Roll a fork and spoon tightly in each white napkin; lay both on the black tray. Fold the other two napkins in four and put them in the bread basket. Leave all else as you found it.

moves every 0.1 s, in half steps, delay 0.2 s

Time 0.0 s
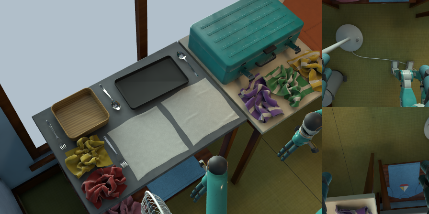C558 R655883441500600500414500449126t500425646i512574647m488574647e722841465 L560886395500600499586500551126t500575645i512426647m488426647e564855325

hold
R500496500e496506504 L500494500
R500484498e489514509 L500482498e498496504
R500468498e483510511 L502468498e496490506
R500456498e483500507 L500458498e496478506
R500448500e484490503 L500448500e497470508
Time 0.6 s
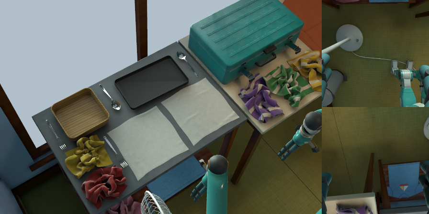C558 R655881441500600500414500449126t500425646i512574647m488574647e721842466 L560883395500600500586500551126t500575645i512426647m488426647e564854326

R502448500502500500500e486484499 L500446500e499468510
R500458500e490480499 L500456500e500470506
R500460500500500500500e492478497 L500458500500500502500e500468504
R500458500e492476497 L500458502e502464502
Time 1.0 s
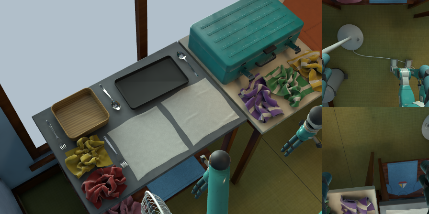C558 R655869441500600501414500449126t500425646i512574647m488574647e718840467 L560872395500600500586500551126t500575645i512426647m488426647e563848328

R500456500e492476495 L500456502e504460500
R500462500e492478495 L500464500e502464500
R500462500e492476497 L500462500e502464498
R498460500e494472496 L500458500e502458498
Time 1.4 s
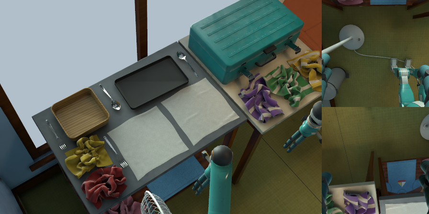C558 R655860441500600501414500449126t500425646i512574647m488574647e716835466 L560863395499600500586501551126t500575645i512426647m488426647e564840328

R500458500e498464494 L500458500e502458500
R500466502e504464496 L500468502e502460498
R498482502e504474498 L500482502500500498500e502470496
R498496502498500500500 L498496502
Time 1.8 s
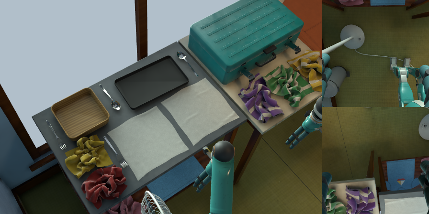C558 R655852441500600501414500449126t500425646i512574647m488574647e715829465 L560854395499600500586501551126t500575645i512426647m488426647e564831328

L498502500
hold
hold
hold
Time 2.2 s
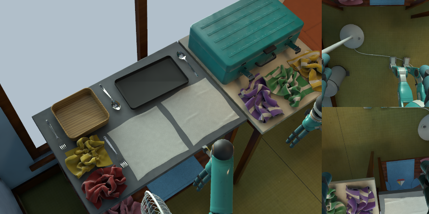C558 R654851441500600500414500449126t500425646i512574647m488574647e716826465 L560854395500600500586500551126t500575645i512426647m488426647e564828328

hold
hold
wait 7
R502512522e518492503 L512516527t500494500i500506500m500506500
R502524546e534482505 L522534552t500488500i500512500m500512500
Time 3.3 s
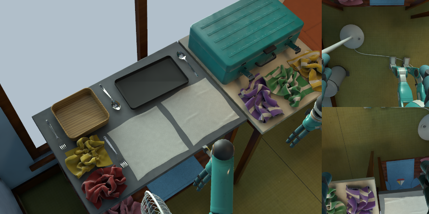C558 R655851441500600500414500449126t500425646i512574647m488574647e716826465 L560853395500600500586500551126t500575645i512426647m488426647e564828328

R505528561500500500500e540482505 L527544566t500488500i500512500m500512500
R505526561e536482503 L525544564t500490500i500511500m500511500
R504526556502498500500e532482500 L525542562t500493500i500511500m500511500
R502524552e524492502 L526538558t500495500i500511500m500511500
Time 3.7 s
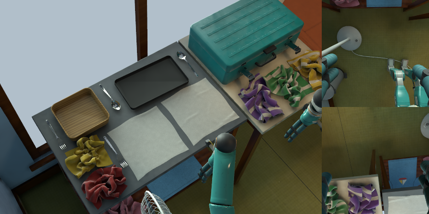C558 R655855451500600500414500449126t500425646i512574647m488574647e722823466 L565860406500600499586500551109t500564646i512438647m488438647e564829335

R502514532e512496501 L515524537t500495500i500511500m500511500
R501506514e506498500 L505508514t500494500i500511499m500511499
R500500500e502500500 Lt500493499i500511494m500511494
Lt500492500i500512490m500512490
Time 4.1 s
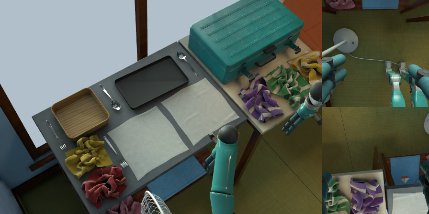C558 R656860460500600500415500448126t500425646i512574647m488574647e726821466 L569867415500600499586500551089t500557646i512450647m488450647e564831344

Lt500491499i500513485m500513485
Lt500491496i500511489m500511489
Lt500491492i500510493m500510493
Lt500491490i500510498m500510498
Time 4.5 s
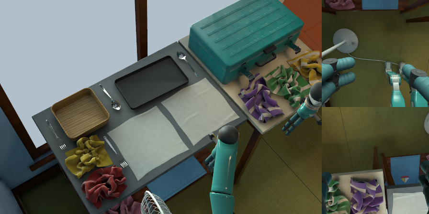C558 R656860460500600500415500448126t500425646i512574647m488574647e727821466 L569867415500600500586500551063t500547645i512467635m488467635e564831344

Lt500488487i500511499m500511499
Lt500489491i500505500m500505500
Lt500491494i500505500m500505500
Lt500494498i500503500m500503500
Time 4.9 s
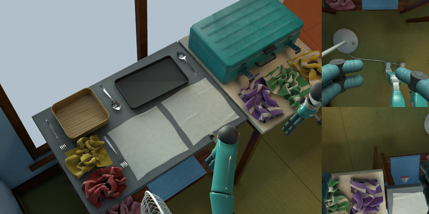C558 R656860459500600500415500448126t500425646i512574647m488574647e726821466 L569867415500600500586500551038t500534633i512478631m488478631e564831344

Lt500495500
Lt500492500
Lt500494500
Lt500495500
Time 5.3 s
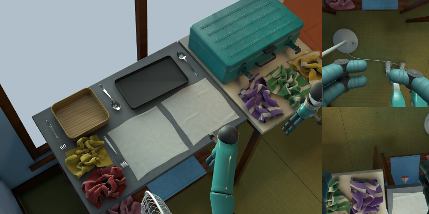C558 R656860459500600500415500448126t500425646i512574647m488574647e726821466 L569867415500600500586500551027t500526629i512482631m488482631e564831344

Lt500499499i500502499m500502499 B505500500
Lt500499500i500501500m500501500 B516500500
Lt500499500i500499500m500499500 B530500500
Li500499500m500499500 B543500500
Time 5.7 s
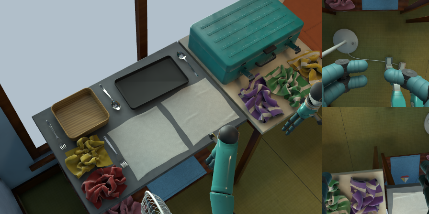C558 R656859460500600501415500448126t500425646i512574647m488574647e726821467 L568866416500600500586500551021t500520629i512482630m488482630e564831345

B552500499
B559500499
B563500499
B563500500
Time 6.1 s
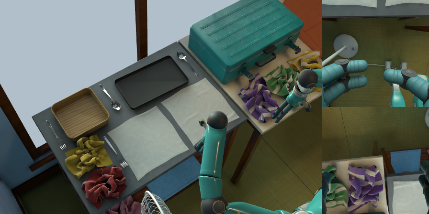C558 R646860477500600501414500448126t500425646i512574647m488574647e718821481 L558867433500600500586500551020t500519629i512482630m488482630e555831359

B561500500
B555500500
B547500499
B536500499
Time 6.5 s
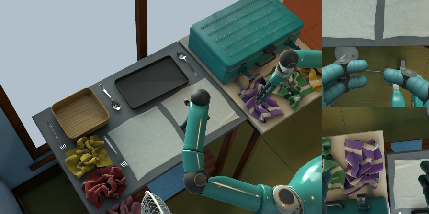C558 R632860500500600500414500448126t500425646i512574647m488574647e704821504 L544867456500600500586500551020t500519629i512482630m488482630e541831382

B523500500
B510500500
hold
B500500500
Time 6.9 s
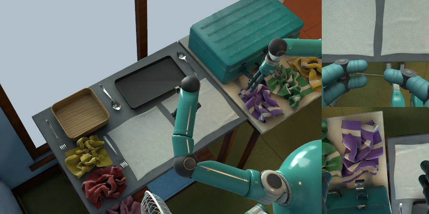C558 R624860512501600500414500448126t500425646i512574647m488574647e696821518 L537867469501600499586500551020t500519629i512482630m488482630e533831397

B502500500
B504500500
B505500500
B506500500
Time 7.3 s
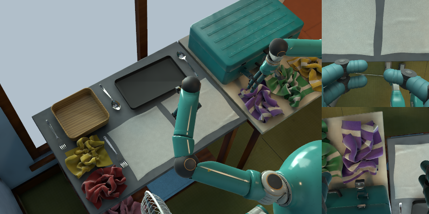C558 R625859512500600501414500448126t500425646i512574647m488574647e695821518 L537867468500600500586500551020t500519629i512482630m488482630e533831397

B506500500
B507500500
B507500500
B508500500
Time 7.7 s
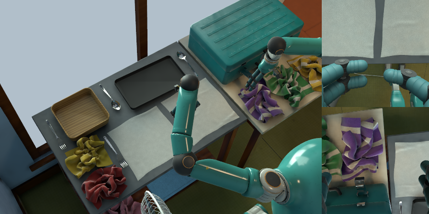C558 R623859514500600500414500448126t500425646i512574647m488574647e694821520 L536867470500600500586500551020t500519629i512482630m488482630e531831399

B509500500
B509500500
B509500500
B510500500
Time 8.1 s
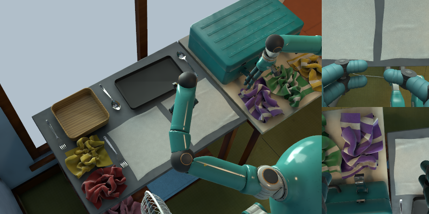C558 R622859517500600500414500448126t500425646i512574647m488574647e692821523 L534867473500600500586500551020t500519629i512482630m488482630e530831402

B511500500
B511500500
B511500500
B511500500
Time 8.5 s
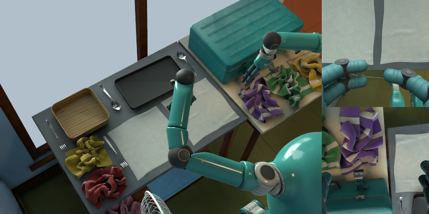C558 R620859520500600500414500448126t500425646i512574647m488574647e690821527 L532867477500600500586500551020t500519629i512482630m488482630e527831406

B511500500
B510500500
B510500500
B510500500
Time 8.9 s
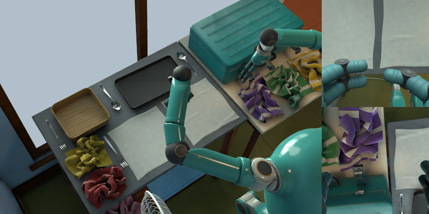C558 R617859525500600500414500448126t500425646i512574647m488574647e688821531 L530867481500600500586500551020t500519629i512482630m488482630e525831410

B510500500
B510500500
B510500500
B509500499
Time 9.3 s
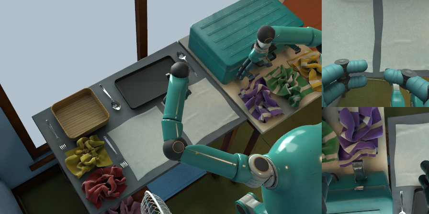C558 R615860529500600500414500448126t500425646i512574647m488574647e686821535 L527867485500600500586500551020t500519629i512482630m488482630e523831414

B508500499
B507500500
B506500501
B506500500
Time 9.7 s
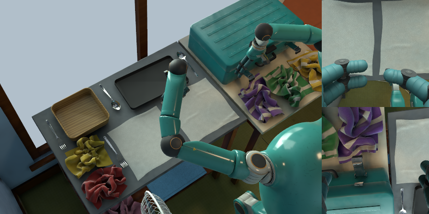C558 R613860532500600500414500448126t500425646i512574647m488574647e684821538 L526867488500600500586500551020t500519629i512482630m488482630e521831417

B505500500
B504500500
B503500500
B502500500
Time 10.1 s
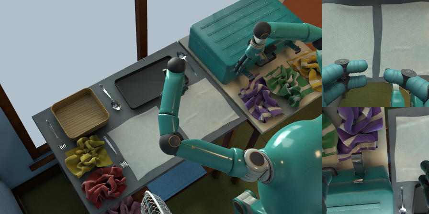C558 R612860534500600500414500448126t500425646i512574647m488574647e682821540 L524867490500600500586500551020t500519629i512482630m488482630e519831419

hold
hold
hold
hold
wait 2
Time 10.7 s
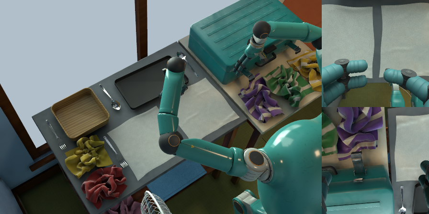C558 R611860535500600500414500448126t500425646i512574647m488574647e682821541 L524867491500600500586500551020t500519629i512482630m488482630e519831420

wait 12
L481504492
L461510483
L442516473
L432518469
L428520466
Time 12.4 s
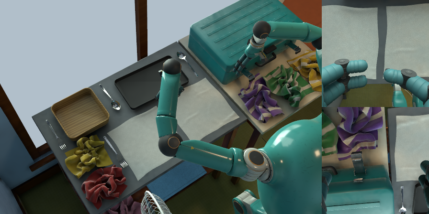C558 R611860535500600500414500448126t500425646i512574647m488574647e682821541 L519868489500600500586500551020t500519629i512482630m488482630e519832418

L428522466
L429526464
L431528465500498502500
L435526463
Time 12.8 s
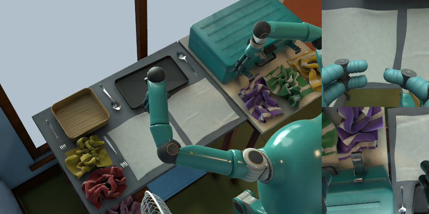C558 R611859535500600500414500448126t500425646i512574647m488574647e682821541 L503873481501600500586499551020t500519629i512482630m488482630e517834412

L435528463
L437530463
L437530461
L437532461500498500500
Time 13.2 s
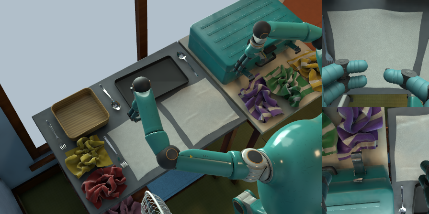C558 R611859535500600500414500448126t500425646i512574647m488574647e682821541 L489879474500600500586500552020t500519629i512482630m488482630e517836406

L439534461
L439536461500498502500
L441538459500498502500e498504496
L443542459
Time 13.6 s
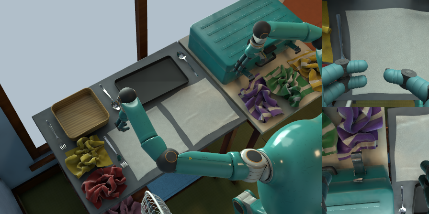C558 R611860535500600500414500448126t500425646i512574647m488574647e682821541 L475886465501600500585499553020t500519629i512482630m488482630e517838404

L443540459
L443544459500498500500
L447544460
L458536467500498502500
